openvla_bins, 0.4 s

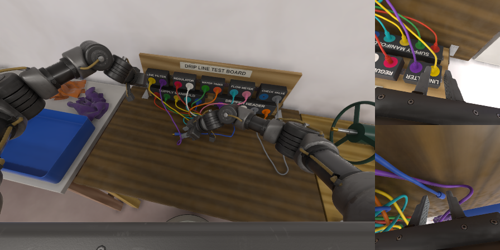R -18 38 823, -61 28 74, -32 77 -55, 37. L -212 -190 758, 12 0 99, -98 -17 12, 28. Base. Head 0 54. Camera 723, 0 -58 -81

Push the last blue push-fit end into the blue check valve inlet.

124 129 131 128 128 128 85 128 128 128 128 128 128 65 128 128 128 128 128
